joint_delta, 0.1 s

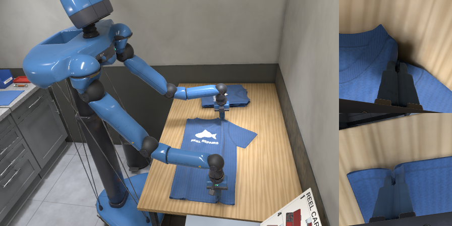R joints 10 34 60 1 -91 -100, 633 -315 38, 5 0 -100, -100 0 -5, 4. L joints 10 34 60 1 -91 -99, 634 308 39, 5 0 -100, 100 0 5, 5. Torso joints 677. Base. Camera 673 -1120 1096, -22 79 -57, 98 19 -11

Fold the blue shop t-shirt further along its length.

R503471568502473497496 L503472568503472497502 B500500500
